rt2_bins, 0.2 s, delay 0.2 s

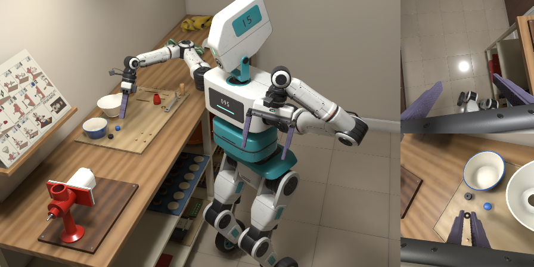R 344 -527 105, 48 15 -86, -54 -72 -43, 16. L 296 345 323, 30 0 -96, 48 -86 15, 128. Base. Camera 1233 1192 1264, -51 -65 -56, -75 66 -7

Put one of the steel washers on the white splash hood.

0 138 133 130 133 121 124 237 128 128 128 128 128 128 0 128 128 128
